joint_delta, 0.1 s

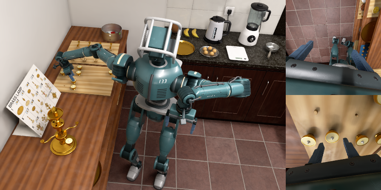R joints 105 130 -118 52 -94 88 -19, -109 -706 69, -17 25 -95, -82 -57 0, 55. L joints 147 47 -119 105 129 -97 50, 381 229 443, 0 0 -100, 0 -100 0, 110. Torso joints 425. Base. Camera 1219 319 1407, -69 -23 -68, -36 93 4

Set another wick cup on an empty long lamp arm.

R542492450470497474491500 B500500500
